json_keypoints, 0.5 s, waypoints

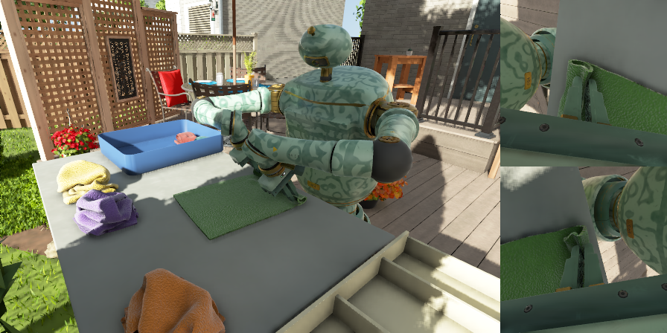R 379 -71 840, -55 -1 -84, -84 6 54, 4. L 410 117 824, -56 7 -83, 83 -1 -56, 7. Base. Camera 975 620 1232, -58 -72 -39, -78 62 1
{"right": {"points": [444.9, -70.1, 940.6, 389.6, -71.4, 833.4, 369.2, -70.0, 846.7]}, "left": {"points": [477.3, 107.8, 923.6, 421.3, 116.4, 817.0, 399.3, 116.7, 831.8]}, "base": [0.0, 0.0, 0.000]}

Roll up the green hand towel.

{"right": {"points": [476.5, -76.7, 924.0, 417.1, -77.7, 819.1, 398.8, -76.4, 831.8]}, "left": {"points": [477.5, 107.8, 923.3, 421.9, 116.4, 816.4, 399.1, 116.6, 831.8]}, "base": [0.0, -0.1, 0.000]}
